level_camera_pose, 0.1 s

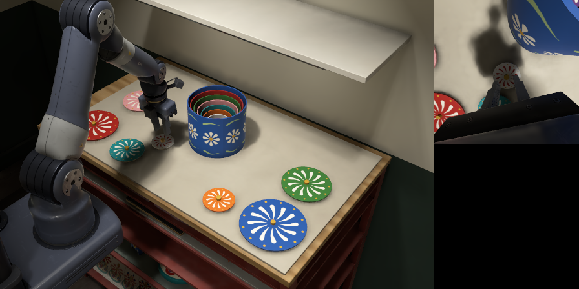R -172 969 1249, 6 100 8, 81 0 -58, 32. Base. Camera 1038, 0 64 77, 100 0 0
R457742562506600508581500442032 B500500500

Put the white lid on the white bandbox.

R457748562506599509581500442025
